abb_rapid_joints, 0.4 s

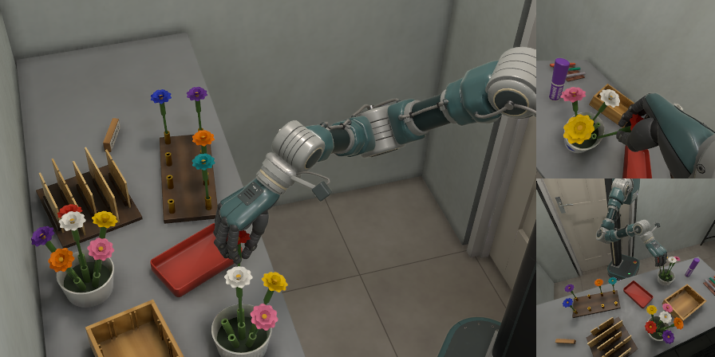R joints -8 46 35 111 38 -73 21, 464 -517 189, 25 -3 -97, 85 -47 23, 7, tips 15 35 125, 21 56 125, 4 57 125, -13 51 121, -28 53 109. Torso joints 724. Base. Camera 1273 -33 1318, -63 -33 -71, -46 89 0
MoveAbsJ [-7.6,46.0,35.2,111.0,38.2,-72.8,20.7], vmax, fine, tool0;
g_MoveTo 7.1;
Set_thumb [15.5,34.6,124.8];
Set_index [21.1,55.9,125.0];
Set_middle [4.1,57.4,125.4];
Set_ring [-12.9,50.8,121.4];
Set_little [-27.7,53.3,109.1];
Set_torso [723.7];
Set_base [0.0,0.0,0.0];

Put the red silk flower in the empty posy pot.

MoveAbsJ [-7.0,45.0,33.2,110.7,36.4,-71.2,21.3], vmax, fine, tool0;
g_MoveTo 4.5;
Set_thumb [15.3,35.7,124.6];
Set_index [21.1,55.2,125.0];
Set_middle [4.6,54.8,124.5];
Set_ring [-12.9,50.7,121.4];
Set_little [-27.5,54.1,109.1];
